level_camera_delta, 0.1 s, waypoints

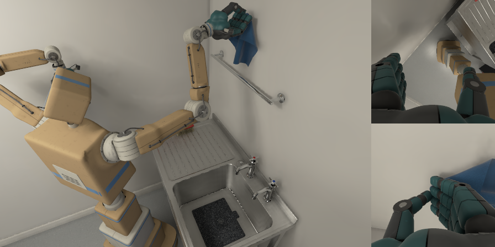R 240 279 1060, 85 -12 50, 10 99 6, 0, tips 0 -15 180, 43 3 183, 14 4 183, -14 4 183, -43 3 183. L -702 650 1023, 0 100 0, 91 0 -41, 156, tips 0 97 180, 43 -93 183, 14 -93 183, -14 -93 183, -43 -93 183. Camera 2098, -4 66 75, 100 7 0

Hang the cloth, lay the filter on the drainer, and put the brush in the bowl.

R516525505497500505500t500522489i500490495m500490495r500490495l500490495 L500500500
